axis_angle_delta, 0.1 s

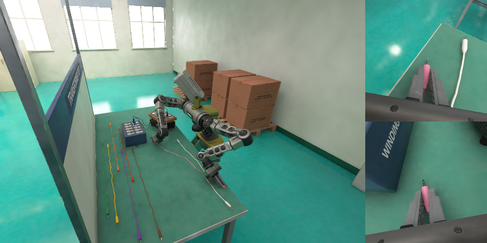R 409 -48 16, 19 -68 -71, -96 -27 0, 10. L 171 578 16, -26 78 -57, 95 32 0, 10. Base. Camera 734 1214 858, -37 -81 -46, -91 41 2

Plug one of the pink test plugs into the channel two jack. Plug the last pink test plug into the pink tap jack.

right position: -0.2 0.3 3.5; rotation: 0.96 0.27 0.00 2.3; gripper: 0.0
left position: 0.6 -1.3 3.4; rotation: -0.92 -0.40 -0.01 4.1; gripper: 0.0
base: 0.0 0.0 0.0
